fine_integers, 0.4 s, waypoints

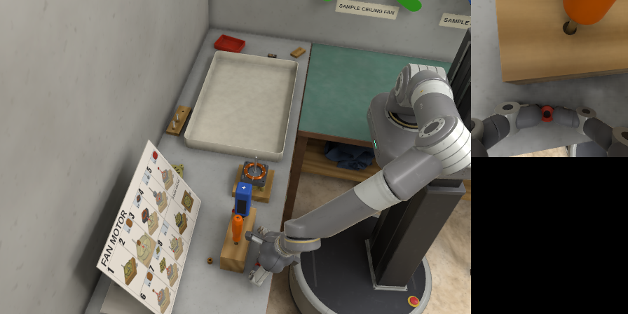R 492 353 9, 34 -20 -92, -34 -94 8, 11, tips 0 -21 158, 30 107 170, 0 14 160, -30 117 164. Camera 572 1062 1255, 0 -67 -74, -100 -4 3
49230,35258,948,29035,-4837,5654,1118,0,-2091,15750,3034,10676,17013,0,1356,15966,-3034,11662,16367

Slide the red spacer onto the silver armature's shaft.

48093,33281,6420,29034,-4599,5900,0,0,-1813,15652,3034,10606,17024,0,1053,15865,-3034,10796,16942
